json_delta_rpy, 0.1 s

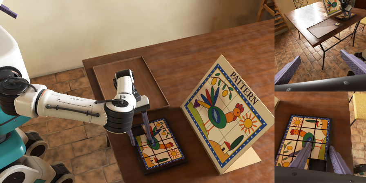R 395 -423 34, -15 -54 -82, -92 39 -8, 58. L 274 363 237, 52 -66 -55, -79 -61 -2, 128. Camera -107 -948 1066, 47 51 -72, 74 -67 0

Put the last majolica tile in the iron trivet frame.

{"right": {"position": {"x": 1.6, "y": 5.1, "z": 9.0}, "rotation": {"roll": 0.0, "pitch": 0.0, "yaw": 2.5}, "grip": 0.52}}
